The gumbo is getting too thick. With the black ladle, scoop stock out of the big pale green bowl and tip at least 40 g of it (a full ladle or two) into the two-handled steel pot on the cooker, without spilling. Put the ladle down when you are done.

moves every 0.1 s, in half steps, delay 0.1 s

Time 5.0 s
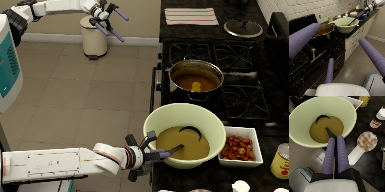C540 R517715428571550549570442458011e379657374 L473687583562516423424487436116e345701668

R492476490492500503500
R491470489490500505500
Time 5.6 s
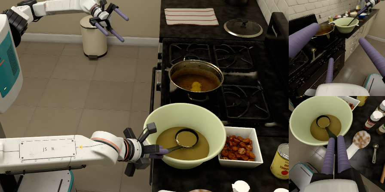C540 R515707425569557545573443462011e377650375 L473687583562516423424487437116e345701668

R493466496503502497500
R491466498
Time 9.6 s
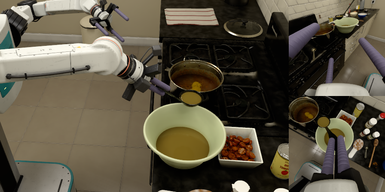C540 R516663451568568529573444461011e379612399 L473687583562516423424487436116e345701668

R516498571501502499500
R516496571
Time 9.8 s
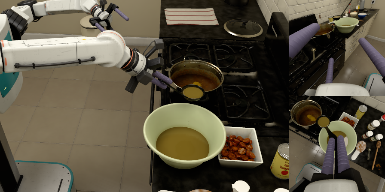C540 R518663460568568528572444460011e382609404 L473687583562516423424487436116e345701668

R516496571501502499500
R516498571501504499500e531478564
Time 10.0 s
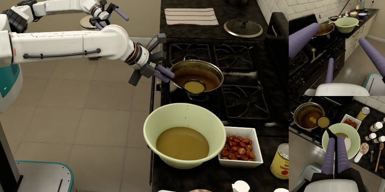C540 R520662468568568527572444459011e386607410 L473687583562516423424487436116e345701668

R515496573e530480565
R515498570
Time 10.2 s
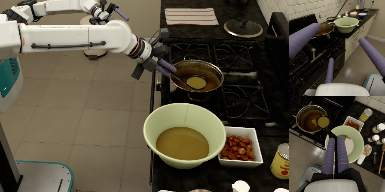C540 R523663476569568526571444458011e389605417 L473687583562516423424487436116e345701668

R515502567
R514508559500500497500
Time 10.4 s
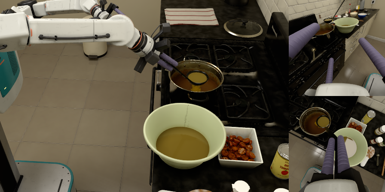C540 R525663484569568526571444458011e392603423 L473687584562516423424487436116e345701668

R512514552
R512520543500496494500
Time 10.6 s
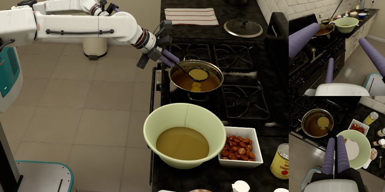C540 R527664491569568526571443458011e395603429 L473687583562516423424487436116e345701668

R510524536497494492500
R508530527495490490500e518504530
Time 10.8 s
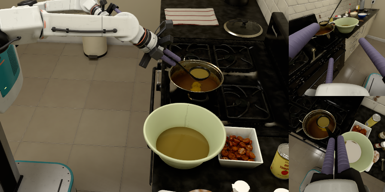C540 R528667496570566526570441460011e398603433 L473687584562516423424487436116e345701668

R507530520494488489500e517506523
R503526511491486486500e513506512
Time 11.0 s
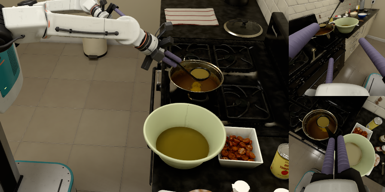C540 R530671499571565528570438464011e399603436 L473687583562516423424487436116e345701668

R500520506488482481500
R501516499486478477500
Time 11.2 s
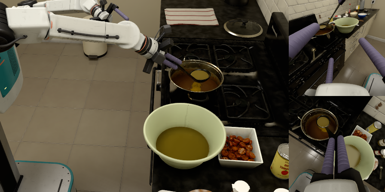C540 R530674500573562529568433471011e400603438 L473687583562516423424487436116e345701668

R500512497486476477500
R501512496485478478500
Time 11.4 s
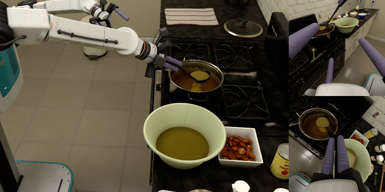C540 R531676500576557532564425481011e400603439 L473687583562516423424487437116e345701668

R503512494483478477500
R501510496485476475500
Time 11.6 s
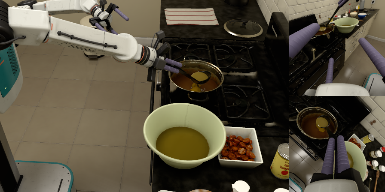C540 R531677500577552535558419491011e400602440 L473687583562516423424487436116e345701668

R500510497485476475500
R501508496482478475500e506498546
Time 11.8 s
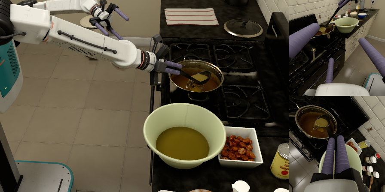C540 R532679500578547540551414502011e400601444 L473687583562516423424487437116e345701668

R503506497482480475500e510504534
R500502500482480475500
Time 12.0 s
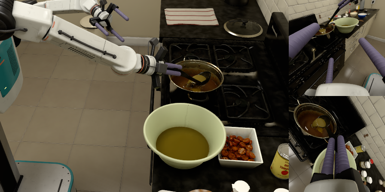C540 R532680500579543543542410512011e400600450 L473687584562516423424487436116e345701668

R499500501480480477500
R496496502479480476500
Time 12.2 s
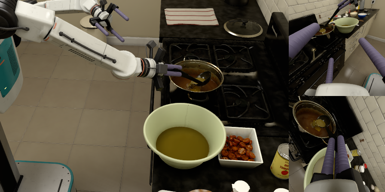C540 R532681500579539546533408522011e401601453 L473687583562516423424487437116e345701668

R494494503479480476500
R493492507479482476500
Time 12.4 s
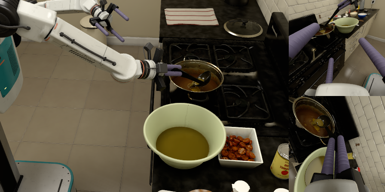C540 R532680500579536549522408532011e401601455 L473687583562516423424487437116e345701668

R492494506479482476500
R490494508479482476500
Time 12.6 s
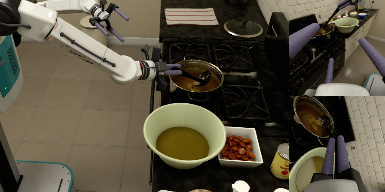C540 R532680502579533552511409541011e402601457 L473687583562516423424487436116e345701668

R492494506479482476500
R492494506479482476500
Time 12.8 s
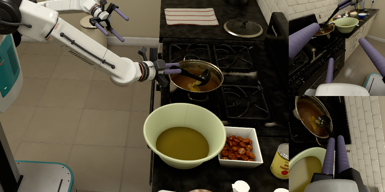C540 R531679502578531555500413549011e402601459 L473687583562516423424487436116e345701668

R490496508479482476500
R489496506479484476500
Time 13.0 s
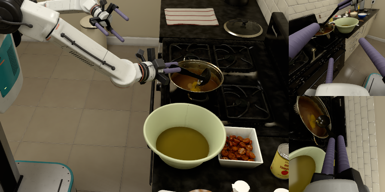C540 R530679503577528558488418556010e402602460 L473687583562516423424487436116e345701668

R489496506479484476500
R489498506479482478500
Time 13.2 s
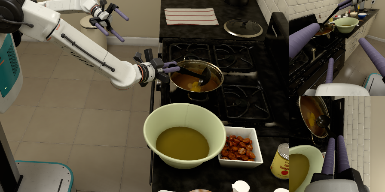C540 R529679504576526560477424561010e403602462 L473687583562516423424487436116e345701668

R490498505481484480500
R493498502485486481500
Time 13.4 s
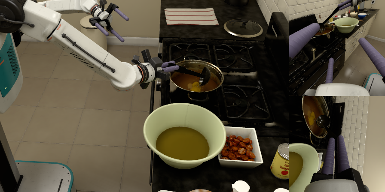C540 R529679505573525563467432565010e403602463 L473687583562516423424487437116e345701668

R493498502488490486500
R494498500492494490500
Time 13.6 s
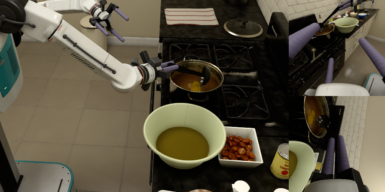C540 R528679506572524565460438567010e404603463 L473687583562516423424487436116e345701668

R494496500495496493500
hold
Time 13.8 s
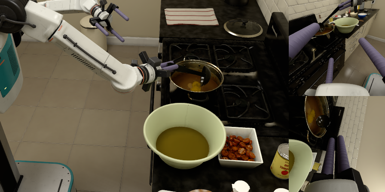C540 R528679506571524566457441568010e404603463 L473687583562516423424487437116e345701668

hold
hold
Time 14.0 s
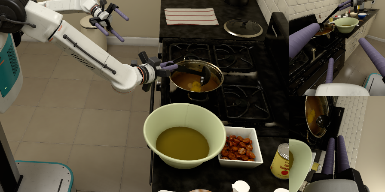C540 R528679506571524566456442568010e404603464 L473687583562516423424487437116e345701668

R497498497
hold
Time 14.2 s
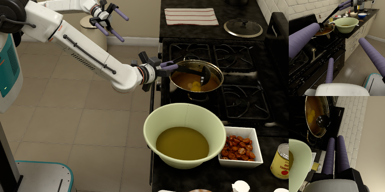C540 R528679506571524566456442568010e404603464 L473687583562516423424487436116e345701668

R497498494
hold
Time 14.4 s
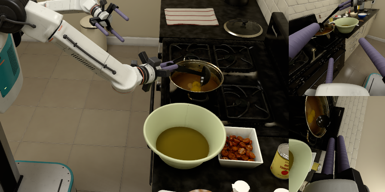C540 R528679506571524566456442568010e404603464 L473687583562516423424487437116e345701668

hold
hold
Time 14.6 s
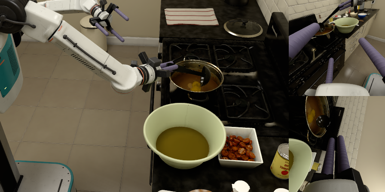C540 R528679506571524566456442568010e404603463 L473687583562516423424487437116e345701668

R498496496506504505500
R502494491515510513500e501500499
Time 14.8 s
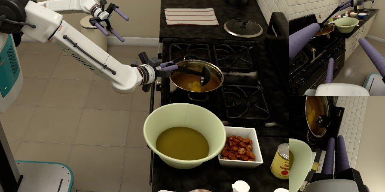C540 R528679506571524566457441568010e404603463 L473687583562516423424487437116e345701668

R506492484528518523500e499498489
R508492480540526534500
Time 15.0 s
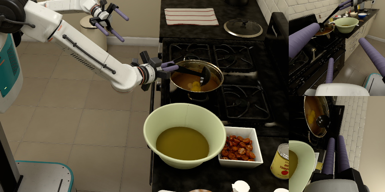C540 R528679505573524564465433566010e404603463 L473687583562516423424487437116e345701668

R509492476550532543500
R509494473556536548500
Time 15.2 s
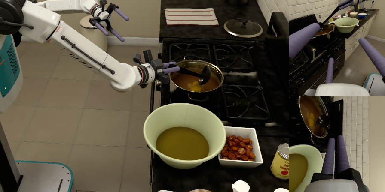C540 R530678503576525560482419556010e403602460 L473687583562516423424487437116e345701668

R503496473556538551500
R497494473556540551500
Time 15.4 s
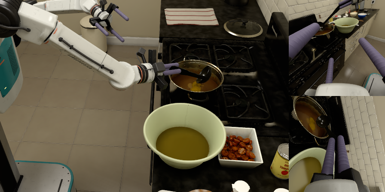C540 R531678500579527555506407537010e402601455 L473687583561516423424487437116e345701668

R490488472556542551500
R484482470552542550500
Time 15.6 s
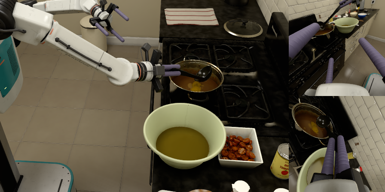C540 R531677497582532548529405514010e400600451 L473687583561516423424487437116e345701668

R481476467545538546500
R480472466537532542500
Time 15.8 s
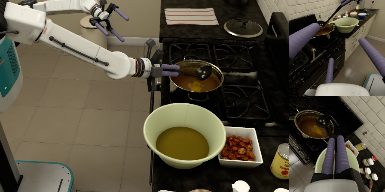C540 R529675494582539542547412490010e397599445 L473687584561516423424487437116e345701668

R481478458531526534500
R483482447525518526500
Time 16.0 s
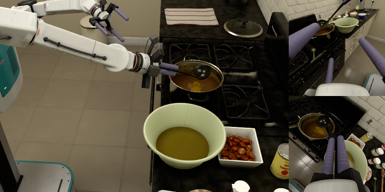C540 R527673490580546538557423473010e394599436 L473687584562516423424487437116e345701668

R484488440519512520500e495552384
R485492430510504512500e493562386
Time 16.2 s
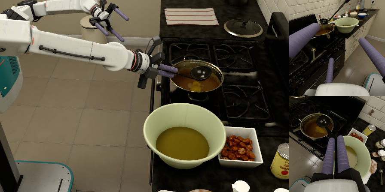C540 R525671484578550537562431463010e392602425 L473687583562516423424487437116e345701668

R486498423507500507500e489566396
R486500417506498505500e485570403
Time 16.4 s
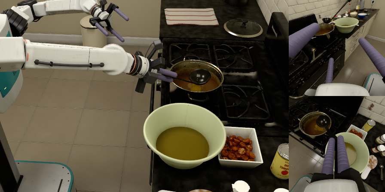C540 R524671476576552538565435460010e391608413 L473687583561516423424487437116e345701668

R486502411504496504500e483576409
R487502404503494503500e479578416
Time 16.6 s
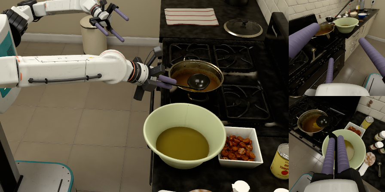C540 R523671467575554540566437460010e388616402 L473687583562516423424487437116e345701668

R487502399503494503500e477576427
R485504400506494503500e476570440
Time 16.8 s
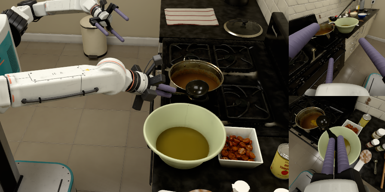C540 R521672456573554542568438461010e385624392 L473687583562516423424487437116e345701668

R487510404506496503500e478564450
R486522414503496503500e483554463
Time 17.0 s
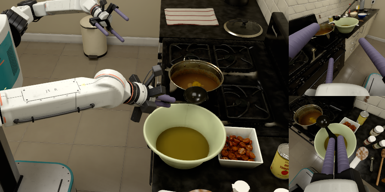C540 R520673445571554544570440461010e382632385 L473687583562516423424487437116e345701668

R488542430503498503500e486548471
R489560447
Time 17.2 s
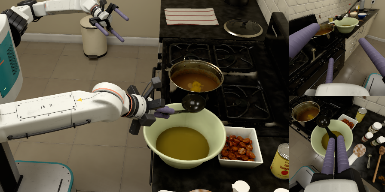C540 R519676436570555546571441461010e379638381 L473687583561516423424487437116e345701668

R490578464503500500500
R490586475
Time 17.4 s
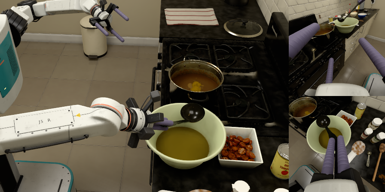C540 R518684430570555546571442461010e378643378 L473687583562516423424487437116e345701668

R492584485503500497500
R494578492
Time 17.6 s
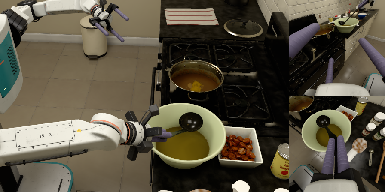C540 R517694428570554547571442460010e377648375 L473687583562516423424487436116e345701668

R497568497503500497500
R499556501504500498500
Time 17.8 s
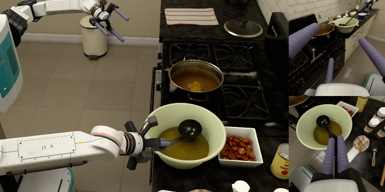C540 R517702427570553547571442460010e377653374 L473687583562516423424487436116e345701668

R497546503504500498500
R497536503
